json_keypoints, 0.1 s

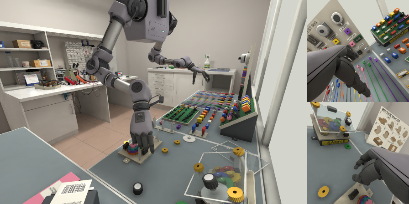R 333 -474 75, 13 7 -99, 53 -85 1, 6, tips 15 31 125, 22 62 126, 5 43 74, -11 40 66, -27 37 59. L 289 320 189, 24 0 -97, -97 0 -24, 96, tips 15 12 123, 26 -105 124, 5 -106 125, -16 -106 122, -40 -102 103. Base. Camera 576 -824 391, -52 80 -31, 84 54 -1
{"right": {"points": [317.0, -482.3, 193.2, 326.0, -462.9, 74.4, 339.9, -485.3, 74.7], "thumb": [14.8, 31.1, 124.6], "index": [21.7, 61.6, 125.6], "middle": [5.0, 43.3, 73.8], "ring": [-11.3, 40.3, 66.1], "little": [-27.0, 37.5, 59.3]}, "left": {"points": [260.5, 320.0, 306.0, 233.0, 320.4, 175.5, 345.6, 319.8, 203.4], "thumb": [15.0, 12.0, 123.1], "index": [25.9, -105.4, 124.4], "middle": [5.0, -106.2, 125.3], "ring": [-16.1, -106.3, 121.7], "little": [-39.7, -102.0, 103.2]}, "base": [0.0, 0.0, 0.000]}

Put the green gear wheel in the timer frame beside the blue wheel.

{"right": {"points": [350.4, -513.7, 186.8, 367.3, -489.8, 69.7, 379.7, -513.0, 69.7], "thumb": [14.7, 31.1, 124.6], "index": [21.7, 62.0, 125.7], "middle": [5.0, 43.1, 73.6], "ring": [-11.6, 40.7, 65.8], "little": [-27.4, 37.9, 59.6]}, "left": {"points": [260.7, 319.8, 305.9, 233.2, 320.2, 175.5, 345.8, 319.7, 203.4]}, "base": [0.1, 0.0, 0.000]}
